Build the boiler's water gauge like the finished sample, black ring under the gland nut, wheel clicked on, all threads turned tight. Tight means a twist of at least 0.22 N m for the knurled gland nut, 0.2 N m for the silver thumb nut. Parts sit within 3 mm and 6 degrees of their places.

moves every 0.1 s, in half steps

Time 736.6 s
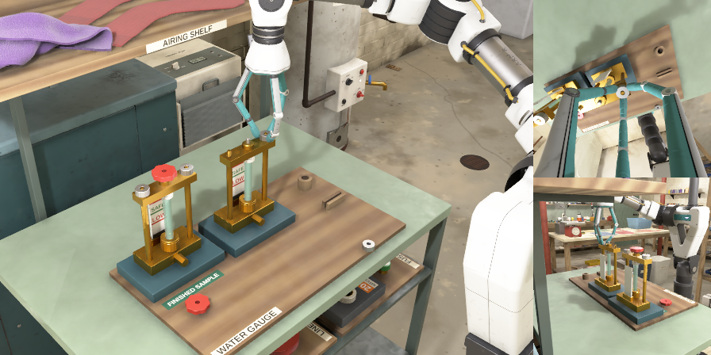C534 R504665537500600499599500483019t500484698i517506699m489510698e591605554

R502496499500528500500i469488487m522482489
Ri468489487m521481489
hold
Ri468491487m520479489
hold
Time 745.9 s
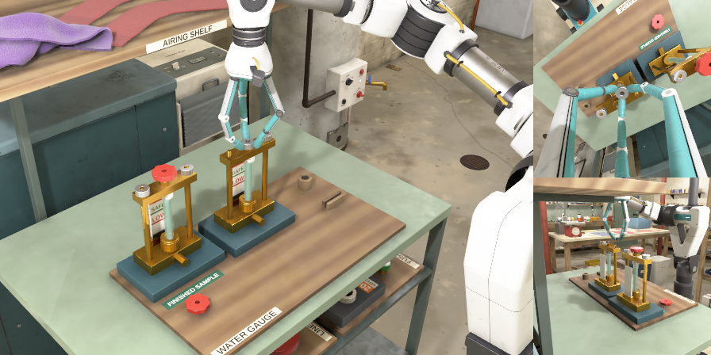C534 R494658518500600499403500525020t500483698i514509699m486508699e577609546

R432494507501462502500
R457518505501474502500
R479522502
R493514500
hold
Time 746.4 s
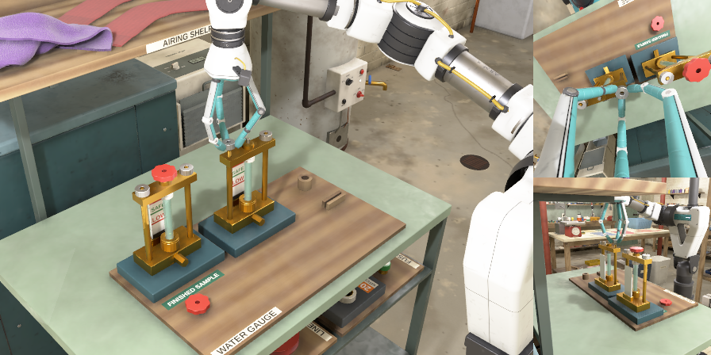C534 R486660519499600499401499511020t500483698i514509699m486507699e571610540

hold
hold
R501500497503500501500
R502498496504500502500
R502500496
R502504496502500503500
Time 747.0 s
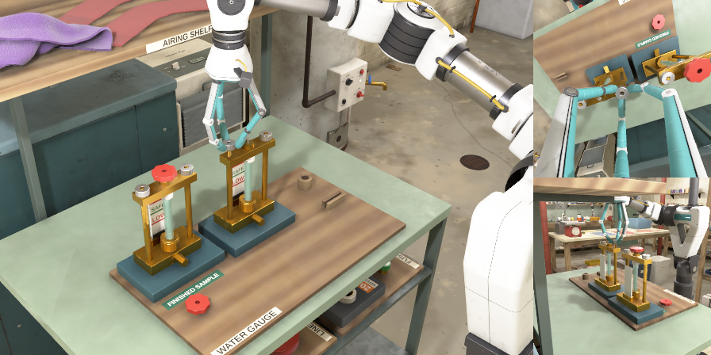C534 R486660520498600501401498511020t500483698i514509699m486507699e571610541

R501510497
R501514497
R499514496
R501514494
R501512494
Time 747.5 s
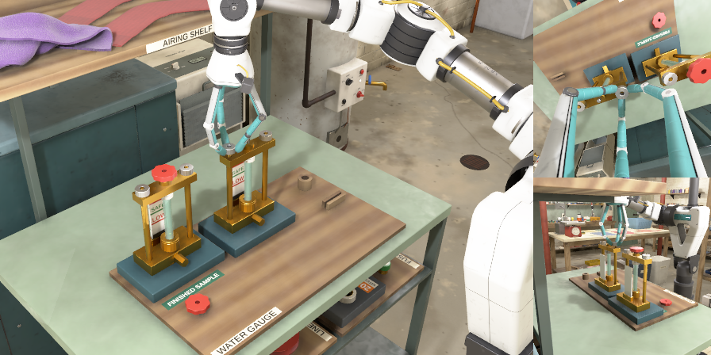C534 R486663520497600501401497511020t500483698i514509699m486507699e572612542

hold
R501502497i486492494m516490493
hold
hold
R499498496500548500500
R499498496500596500500
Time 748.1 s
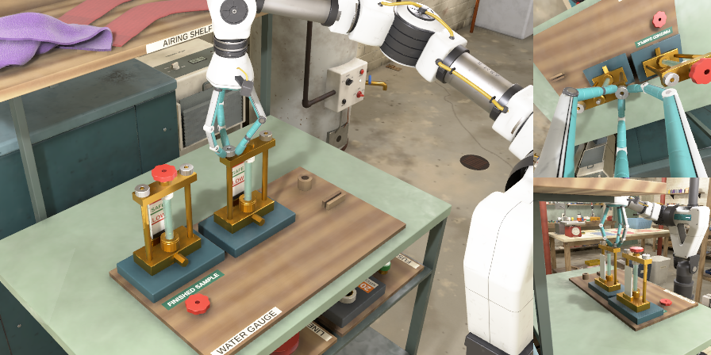C534 R486664520498600501401497515020t500483698i514508698m485507699e572612542

R499498496500636500500
R499498496500652500500
R499498496500656500500
R499498496500658500500
R501498497500658500500e496490491
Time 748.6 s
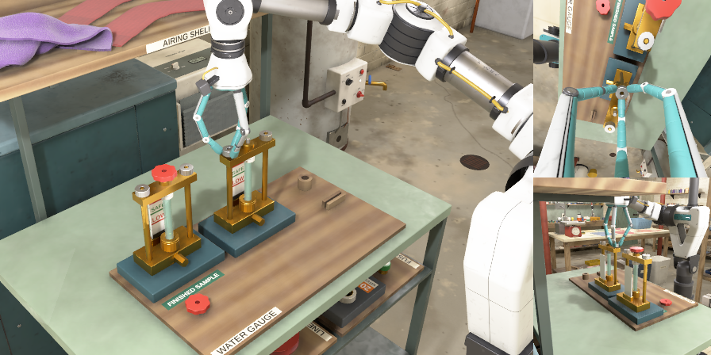C534 R486664520500600502457498590020t500483698i514508698m485507699e571610540

R501498497500660500500
R501498497501660502500
R501498497501660502500
R501498497501658502500
R501498497500658500500
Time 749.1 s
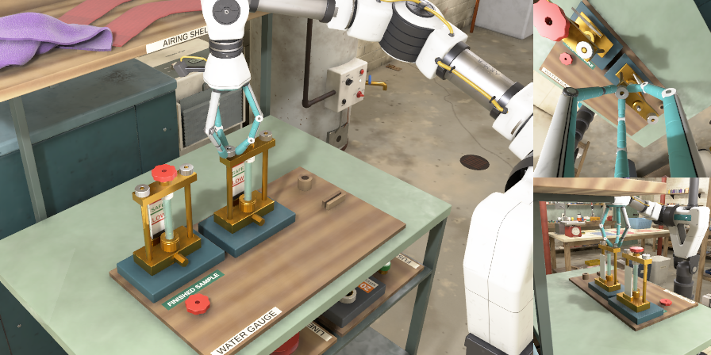C534 R487664520502600502559498580020t500483698i514508698m486507698e571608539

R501498497500658500500
R501498497500658500500e505486497
R501498497500660500500
R501498497500660500500
R501500497500660500500i486494495m516490493
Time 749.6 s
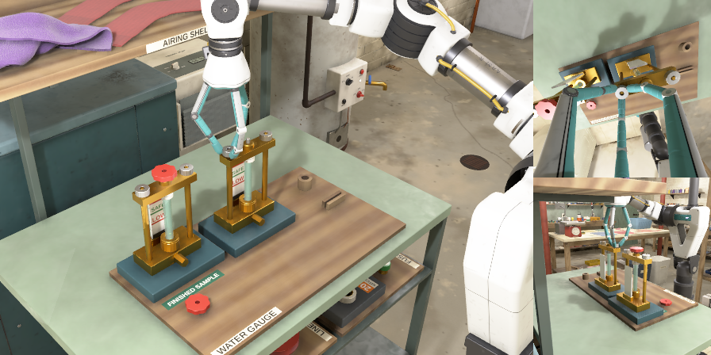C534 R487664520502600499599498486020t500483698i514508698m486507698e571606539

R501498497500658500500
R501498497500658500500
R502498496500658500500
R502498496500660500500
R502498496500660500500
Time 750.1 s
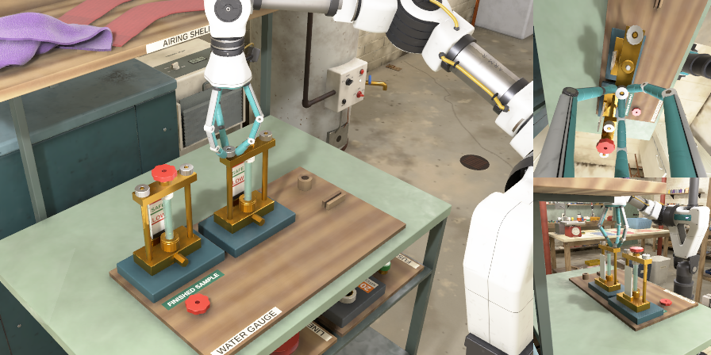C534 R486664520500600498535498406020t500483698i514508698m486507698e573603539

R502498496500660500500
R502498496500658500500
R502498496500658500500
R502498496500650500500t499507498i490495497m513493495
R502500496500612500500t500502499i497498499m505497498e504482492
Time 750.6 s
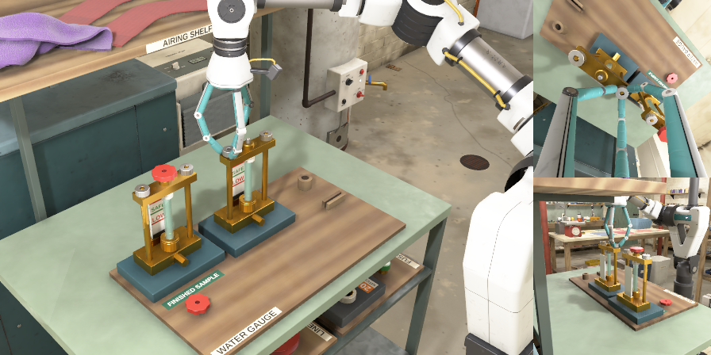C534 R486664520498600499434498425020t500483698i514508698m485507698e575600539

Rt500499500i501500500m499500500
R501498497500528500500t500498500i501501500m499500500
R499498496t500498500i501501500m499500500
hold
R501498497500492500500
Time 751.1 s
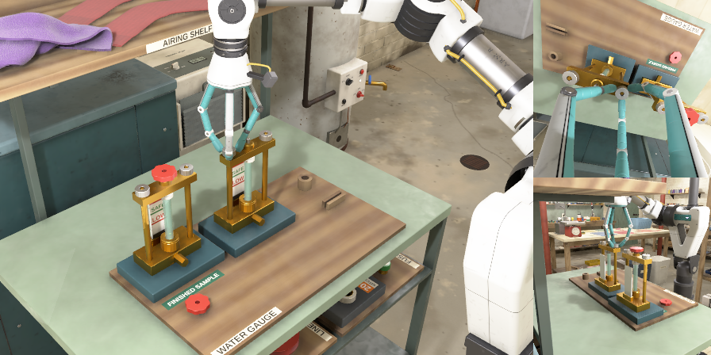C534 R487664520498600499416498446025t500481698i516509698m483509699e576598538

R501498497500454500500t500501500
R501500497503408501500
R501500497504372499500
R499500496504356499500
R499498496503350498500
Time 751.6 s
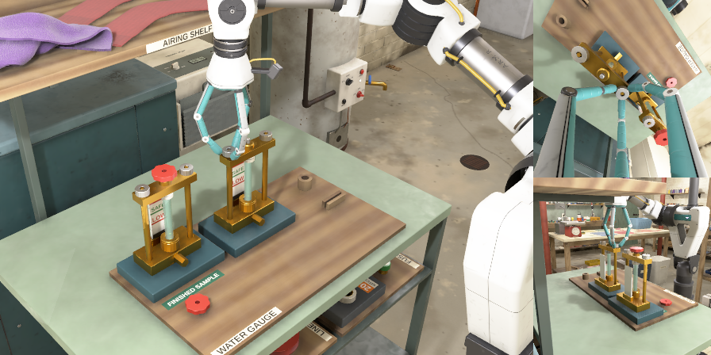C534 R487664520498600500458499409025t500481698i516510699m483509699e575600539

R499500496503348498500
R499500496503348498500
R499500496502346499500
R499498496502346499500
R501498497502346499500
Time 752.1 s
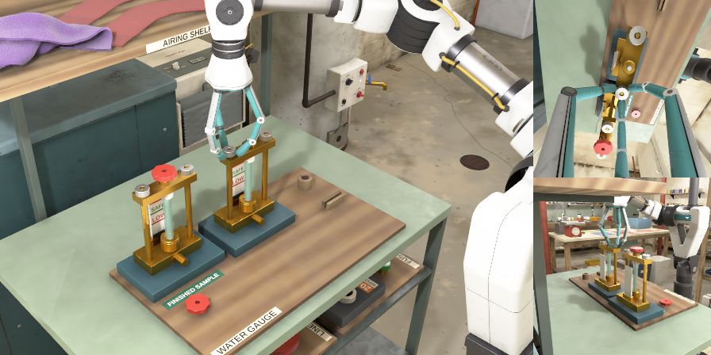C534 R487665520500600500557500418025t500481698i516510699m483509699e573604539

R501498497502348499500
R501498497502348499500
R501498497500348500500e497510502
R499498496500346500500
R501498497500346500500
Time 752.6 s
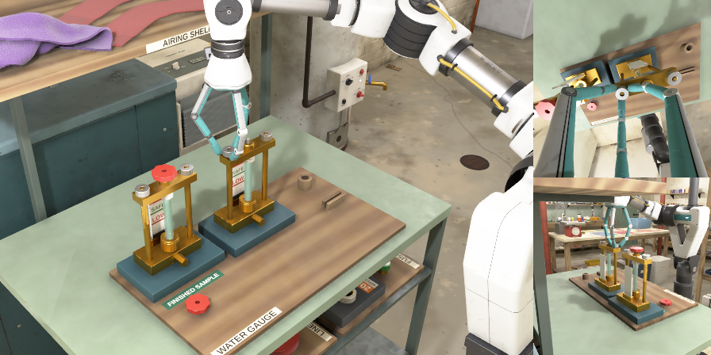C534 R486665520500600500600500507025t500481698i516510699m483509699e572607540

R501498497500346500500
R501498497500346500500
R501498497500348500500
R499498496500348500500
R501498497501348502500
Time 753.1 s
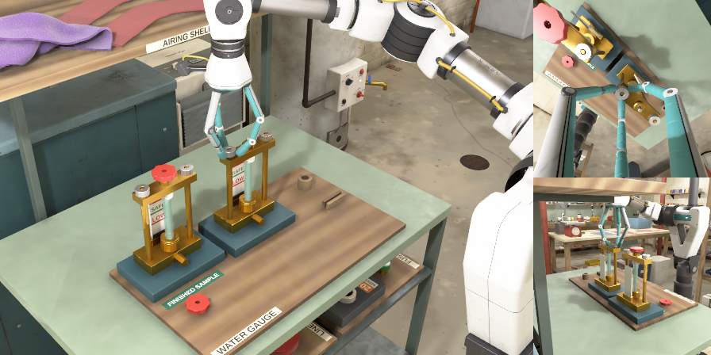C534 R486665520500600500544500590025t500481698i516510699m483509699e572609541

R501500494502346499500
R502498496502346499500t500499500i501500500m499501500
R501498497502346499500
R499498496500346500500t500499502i500499501m501500501
R501498497500348500500t500501502i498498501m503499501
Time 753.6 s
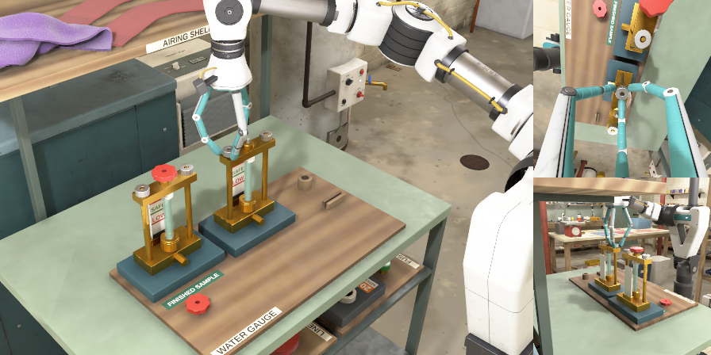C534 R486665520500600500445500583027t500480698i517510699m482509699e571612541

R501498497500354500500t500502501i497498501m504499501
R501498497500394500500t500501500i499500500m501500500
R501498497500438500500t500505498i493496497m507496497
Rt500510497i487492495m513493495
Rt500513495i483490493m518491493
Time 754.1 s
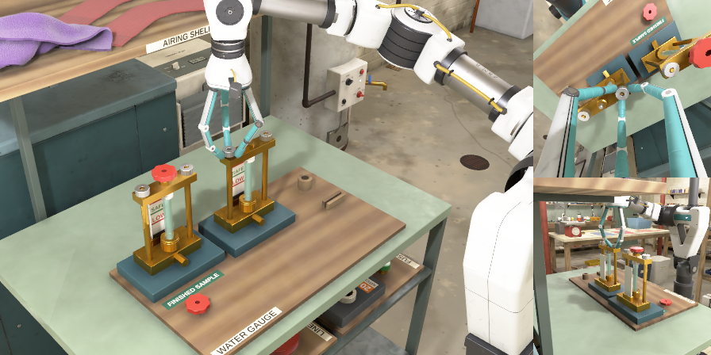C534 R486665520500600500405500531021t500483699i514509699m485508699e571613541

Rt500512496
hold
R499496496500524500500i485489494
R499496496500570500500
R499496496500612500500e502486496
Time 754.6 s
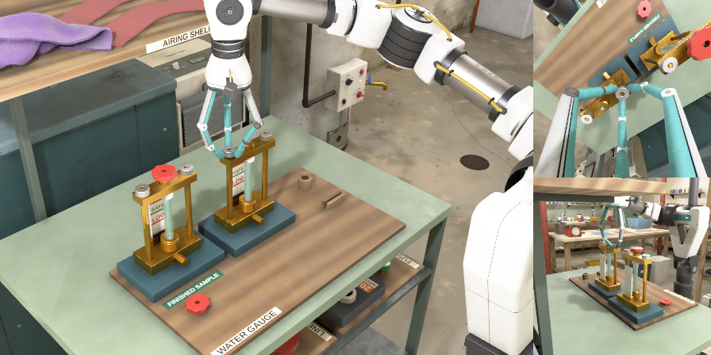C534 R487665520500600500412500548020t500484698i515508699m486508699e571613541

R499496496500638500500i483491494
R501496494500648500500
R499498496500652500500
R499496496500654500500m515490494
R499496496500654500500
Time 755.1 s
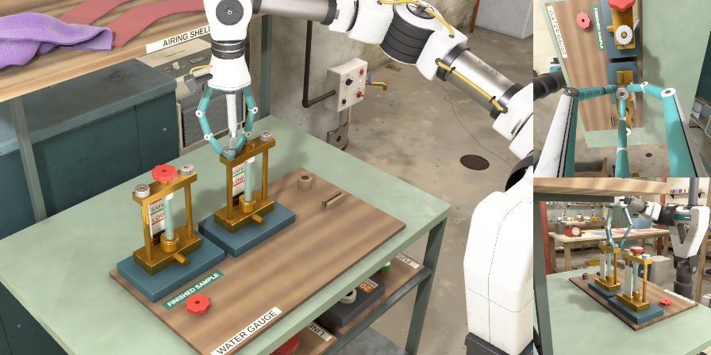C534 R487665520500600500493500600020t500484698i515508699m486508699e571610541

R499496496500654500500
R501496497500654500500
R501496497500654500500
R501496497500654500500i483492493
R501496497500654500500
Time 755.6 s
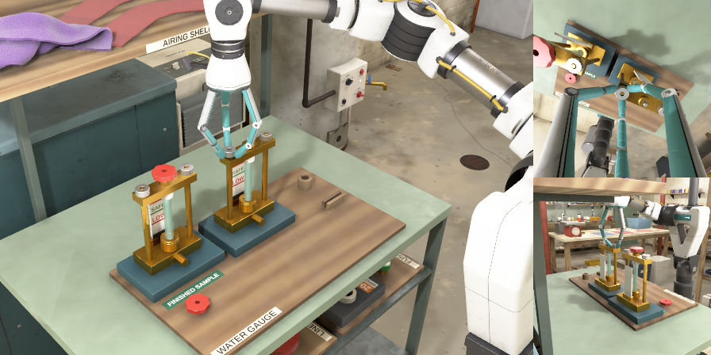C534 R487665520500600500583500556020t500484698i514508699m486508699e572609540

R501496497500654500500
R501496497500654500500
R501496497500654500500
R501496497500654500500e503482493
R501496497500654500500
